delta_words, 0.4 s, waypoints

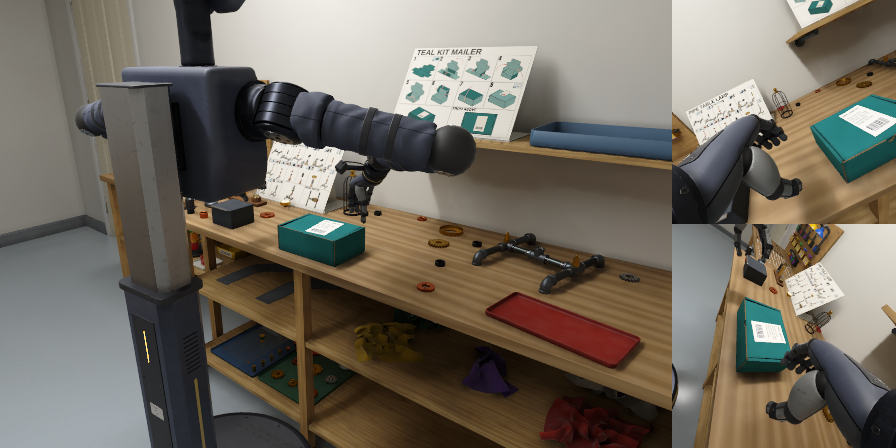R 60 418 1287, -2 100 8, -32 -9 94, 60, tips 15 9 124, 21 84 125, 4 84 125, -13 85 122, -27 87 109. L -273 415 1518, 42 91 5, -63 33 -71, 62, tips 15 -8 124, 21 -85 125, 4 -85 125, -13 -86 122, -27 -87 109. Base. Camera 1381, 0 33 94, 100 1 0

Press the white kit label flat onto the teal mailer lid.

R right 4 up 3 near 5 cw 1t500500500i500500500m500499500r500500500 L down 1 away 1 open 1t500501500i500500500m500500500r500500500l500500500 B500500500
